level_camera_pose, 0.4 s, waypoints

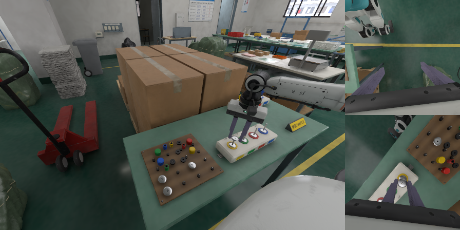R 282 432 424, 0 100 0, -85 0 52, 33. L -479 246 0, 0 100 0, -82 0 -58, 128. Base. Camera 527, 0 59 81, 100 0 0
R571608356500600500415500552033 L380562250500600500418500442128 B500500500

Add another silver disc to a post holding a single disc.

R570611356500600500415500552027
